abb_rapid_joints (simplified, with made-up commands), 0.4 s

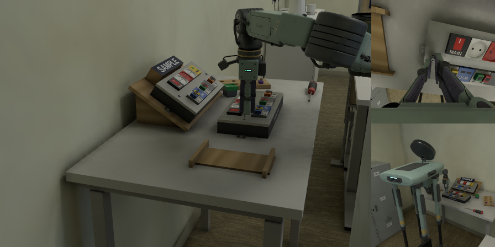R joints -71 104 79 136 72 88 -68, 548 2 78, 0 0 -100, 3 -100 0, 8. Torso joints 618. Base. Camera 495 1167 464, 18 -92 -35, -98 -19 -1
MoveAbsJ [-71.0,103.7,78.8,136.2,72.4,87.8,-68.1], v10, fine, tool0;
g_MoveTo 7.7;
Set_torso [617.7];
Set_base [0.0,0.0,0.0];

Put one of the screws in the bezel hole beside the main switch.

MoveAbsJ [-71.0,103.4,79.7,136.5,73.4,87.3,-68.3], v20, fine, tool0;
g_MoveTo 0.3;
Set_base [-0.1,0.0,0.0];
